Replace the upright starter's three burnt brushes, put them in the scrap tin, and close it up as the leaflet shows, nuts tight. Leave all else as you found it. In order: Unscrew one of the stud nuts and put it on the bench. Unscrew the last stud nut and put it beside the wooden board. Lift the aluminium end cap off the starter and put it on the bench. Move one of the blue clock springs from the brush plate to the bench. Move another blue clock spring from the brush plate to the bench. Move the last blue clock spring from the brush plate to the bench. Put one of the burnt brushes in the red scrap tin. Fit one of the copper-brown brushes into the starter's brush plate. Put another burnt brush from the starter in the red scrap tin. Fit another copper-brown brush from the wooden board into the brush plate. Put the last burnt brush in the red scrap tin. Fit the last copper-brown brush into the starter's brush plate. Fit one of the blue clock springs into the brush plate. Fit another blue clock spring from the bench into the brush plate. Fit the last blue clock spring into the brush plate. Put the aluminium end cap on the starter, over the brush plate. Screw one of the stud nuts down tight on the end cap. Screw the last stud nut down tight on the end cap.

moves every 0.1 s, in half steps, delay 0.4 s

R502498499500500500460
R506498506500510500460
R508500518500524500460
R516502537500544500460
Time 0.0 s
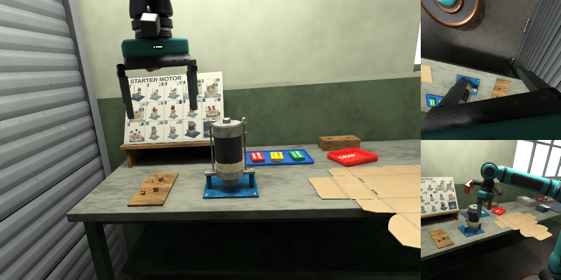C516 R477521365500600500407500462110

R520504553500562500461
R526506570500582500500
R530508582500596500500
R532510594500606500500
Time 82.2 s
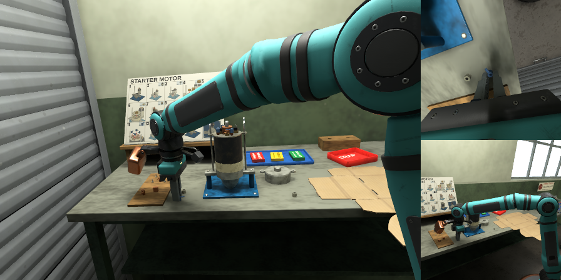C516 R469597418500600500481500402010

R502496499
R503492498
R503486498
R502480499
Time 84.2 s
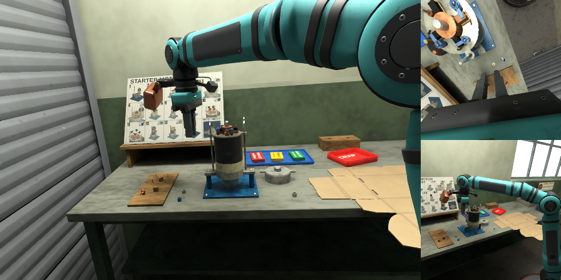C516 R484547429499600500467500406015

R559500515502508499500
R544516510502506499500
R528532505500504500500
R512540500
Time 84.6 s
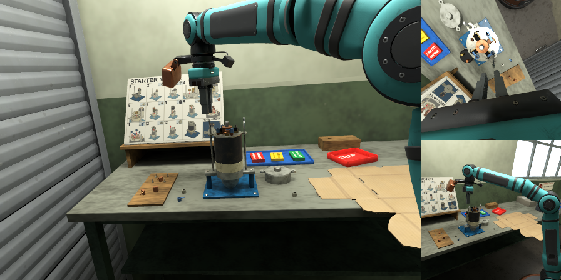C516 R498534435499600499458499409015

R500538500
R496528500
R497514499
hold
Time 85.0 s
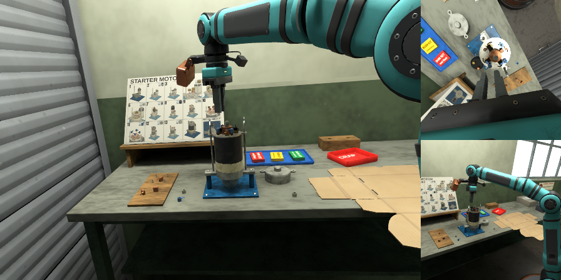C516 R506536437500600500454500411015

hold
hold
R499506498500498500500
R499514498
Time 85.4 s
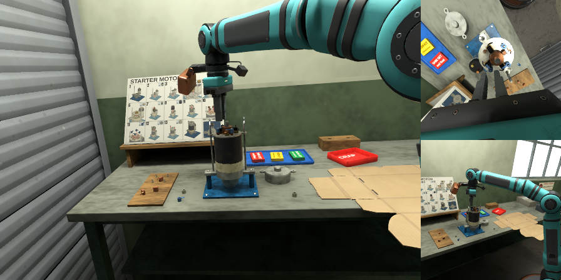C516 R506542438500600500454500411015

R499522498
R499522498500498500500
R501518497
R502512499
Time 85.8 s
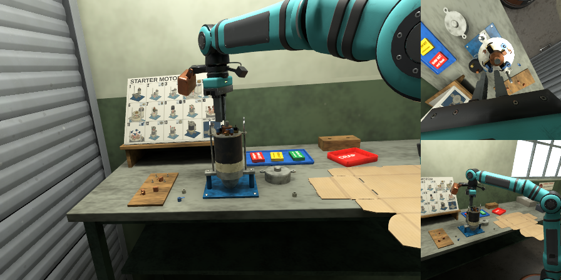C516 R506543438500600500454500411015

R502506499
hold
hold
R501498497500500500485
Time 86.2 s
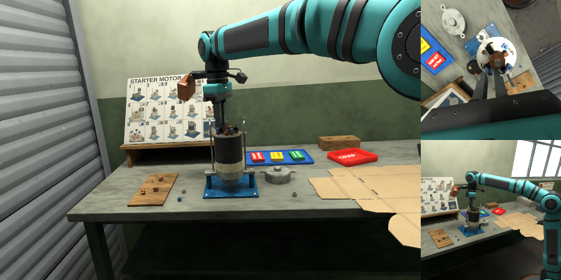C516 R506547438500600500455500411015

hold
hold
hold
hold
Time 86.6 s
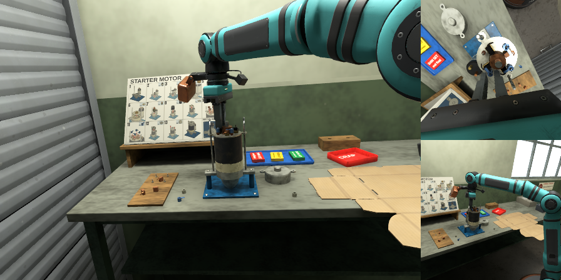C516 R506547438500600500455500411014

hold
R501490497
R501480497
R502466499
R502458499
R502448499
R503444496
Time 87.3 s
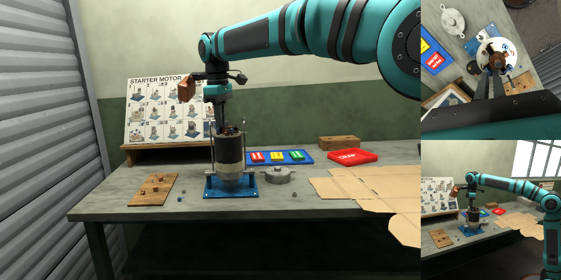C516 R506547438500600499455499411010

R518444492500492500500
R538454486500482500500
R562468475501470502500
R578486468500462500500
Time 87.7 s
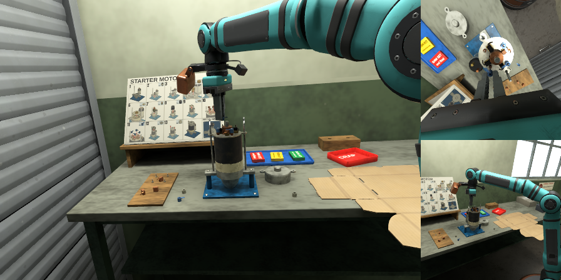C516 R506539438500600499455500411010

R588512460500452500500
R592534456500444500500
R590564448500438500500
R585586443502434499500
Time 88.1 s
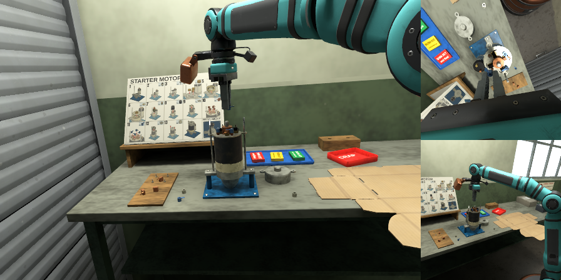C516 R513532435499600500466500406010

R575608442502430499500
R565622443500430500500
R554634445500432500500
R546640447499436498500
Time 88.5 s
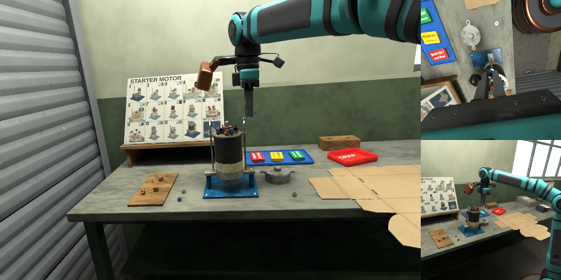C516 R529540427499600500500500400010

R537638452500442500500
R528632457500448500500
R520620466500460500500
R515606473500470500500
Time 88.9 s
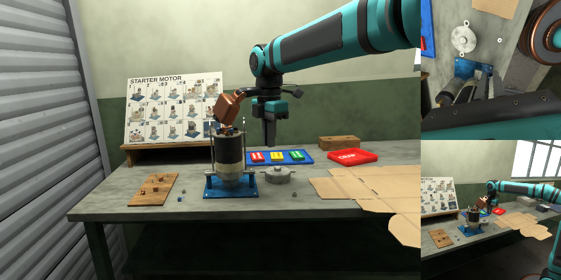C516 R540562418499600500542500409010

R509580483500482500500
R504556491
R501534497
R499522498
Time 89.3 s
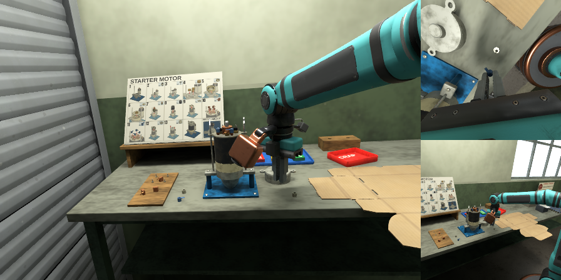C516 R545588410500600500569500427010

R499512498
hold
hold
R501500497500500500510
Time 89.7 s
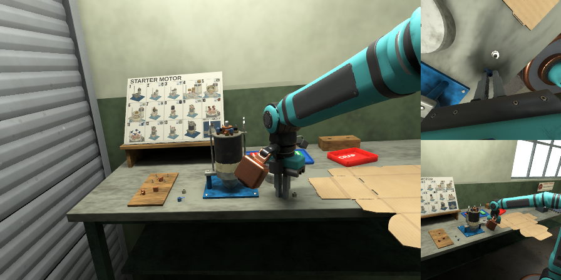C516 R546596409500600500572500430010

R502498499500500500508
hold
R500492500
R499488498
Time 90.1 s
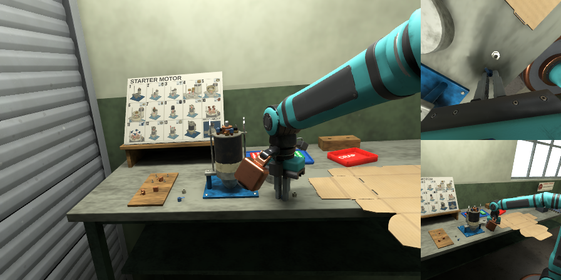C516 R546597409500600500572500430019

R499480498
R501468497
R499454498
R493430499500498500500
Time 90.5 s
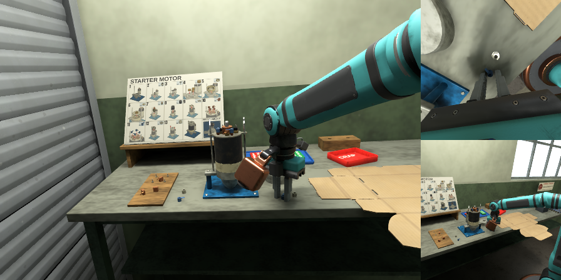C516 R546597410500600500572500430020

R483404503500496500500
R470378508500492500500
R457364510500488500497
R444356515500486500500
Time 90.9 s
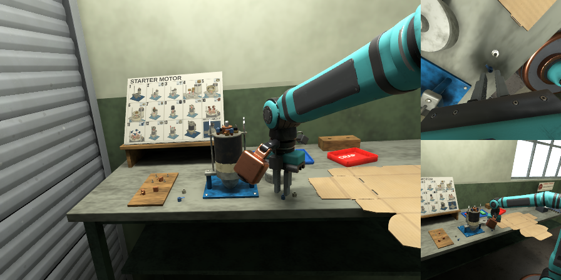C516 R546591409500600500572500430018

R436356520500484500500
R425360526500482500500
R416368531500482500500
R406386536500480500500
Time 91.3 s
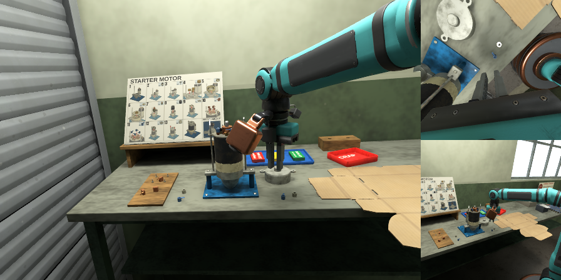C516 R540570411500600500575500434015

R400406542500482500500
R399432545500482500500
R404456545500484500500
R418482539500486500500
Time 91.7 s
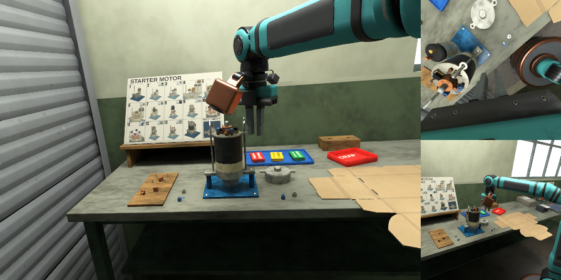C516 R527546416500600500582500442015

R434504530500490500500
R461524517501494502500
R483538507
R497536499
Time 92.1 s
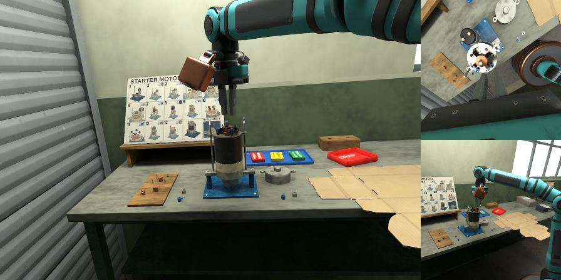C516 R510534423500600500587500451015

R499528494
R499514494
hold
hold
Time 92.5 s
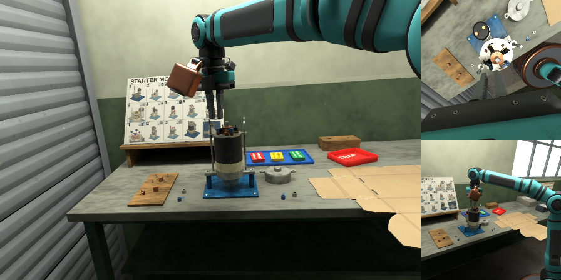C516 R503539427500600500589500455015

hold
R502506499
R501514497
R503522496
R503522496
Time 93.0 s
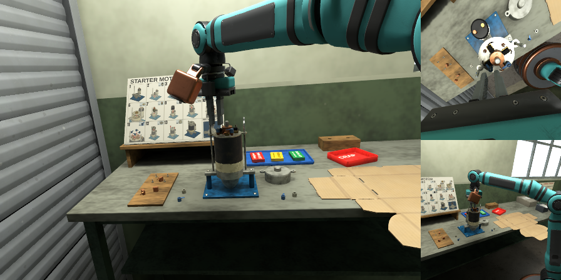C516 R502542426500600500589500455015

R503520498
R502514499
hold
hold
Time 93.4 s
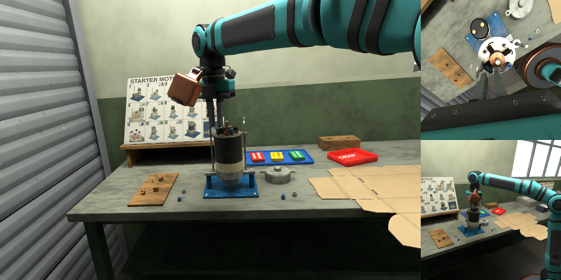C516 R502544426500600500589500455015

hold
R501498497500500500485
hold
hold
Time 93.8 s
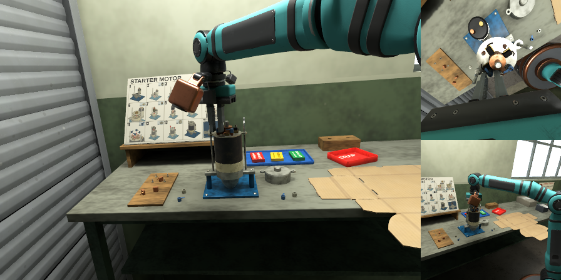C516 R503547426500600500589500455015

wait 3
R502490499
R502480499
R502466499
R502456499
R501448497
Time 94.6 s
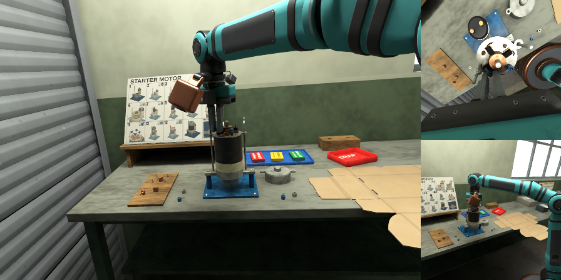C516 R502547426500600500589500455010

R497446499
R482454501500502500500
R462470505500506500500
R436494508500510500500
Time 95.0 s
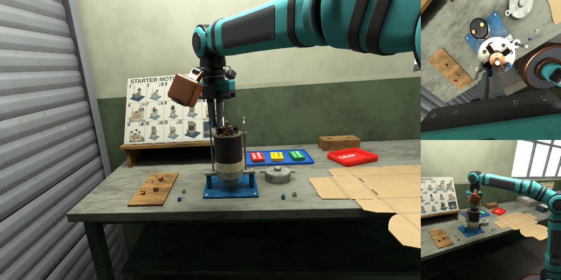C516 R503542426500600500589500455010

R416514513500512500500
R396536515500516500500
R383550517500518500500
R375566517501520502500
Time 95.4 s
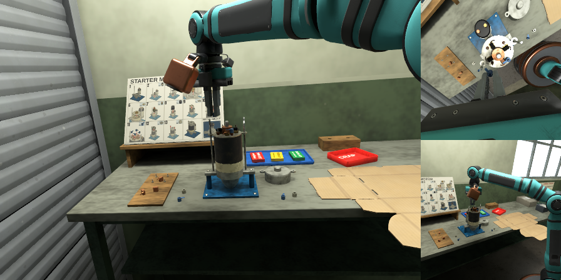C516 R500535426500600500589500453010

R371574519501520502500
R370584518501522502500
R370588518501524502500
R375594517499524503500
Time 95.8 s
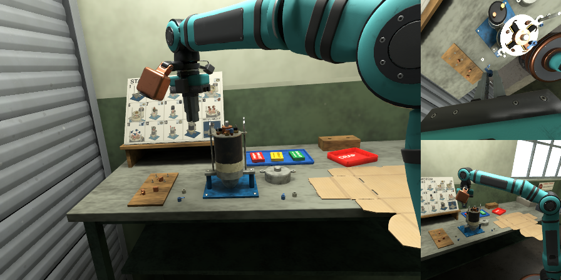C516 R480541429501600500583499444010

R377596518499522503500
R382598518501520502500
R385600516501520502500
R393598514501518502500
